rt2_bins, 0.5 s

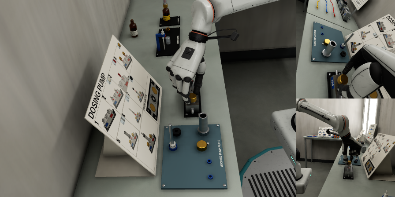R 496 -89 69, 1 0 -100, 71 70 1, 19, tips 20 37 176, 24 92 178, 10 63 93, -14 60 83, -31 58 75. Camera 636 726 793, 1 -76 -65, -99 10 -14

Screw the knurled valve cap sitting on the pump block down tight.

0 128 128 128 128 128 128 255 119 142 128 137 114 126 128 128 131 128 127 131 128 128 130
